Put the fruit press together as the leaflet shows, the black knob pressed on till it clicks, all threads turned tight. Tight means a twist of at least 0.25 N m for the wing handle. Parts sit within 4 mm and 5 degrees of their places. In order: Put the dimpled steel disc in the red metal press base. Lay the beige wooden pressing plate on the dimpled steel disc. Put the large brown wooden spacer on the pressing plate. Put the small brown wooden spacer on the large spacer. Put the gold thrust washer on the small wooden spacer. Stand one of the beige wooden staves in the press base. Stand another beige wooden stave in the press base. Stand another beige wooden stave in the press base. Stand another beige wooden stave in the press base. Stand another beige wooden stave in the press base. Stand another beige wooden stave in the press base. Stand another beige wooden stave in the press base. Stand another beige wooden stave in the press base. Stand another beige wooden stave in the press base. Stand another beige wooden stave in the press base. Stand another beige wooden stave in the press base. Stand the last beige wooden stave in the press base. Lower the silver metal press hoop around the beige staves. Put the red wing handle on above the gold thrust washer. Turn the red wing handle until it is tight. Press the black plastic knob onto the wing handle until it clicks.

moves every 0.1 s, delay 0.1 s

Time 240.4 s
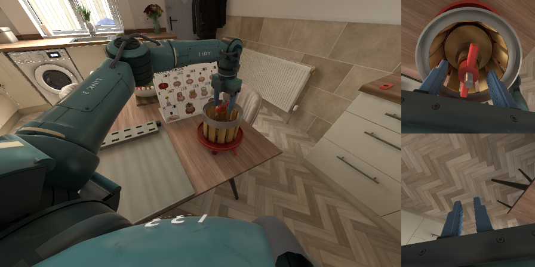C542 R609561287499600501410499543020e630522216 L525579380501600500567500426061e461524340 E526543

L500500500500500500460
L500500500500500500460
L500500500500500500462
hold
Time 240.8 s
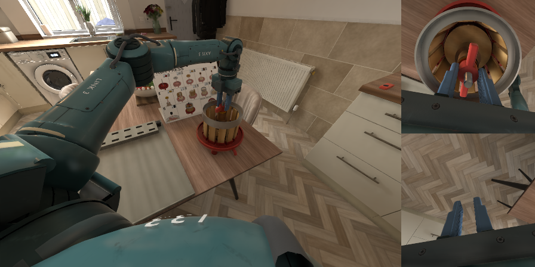C542 R609561287499600501410499543020e630522217 L525579380501600500567500425032e461524340 E526543

hold
L500500500500503500500
L500500501500520500500
L499500501500538500500e501499500
L499500501501546500500
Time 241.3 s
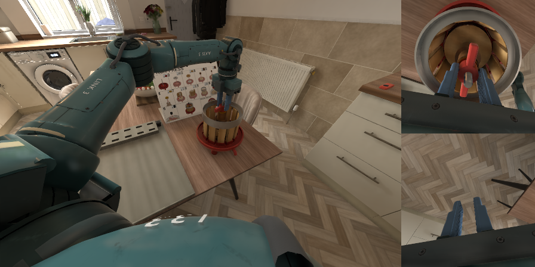C542 R609561287499600501410499543020e630522217 L525579380501600500557500418032e461524340 E526543

L499500501500547500500
L499500501500547500500
L499500501500548500500
L499500501500548500500
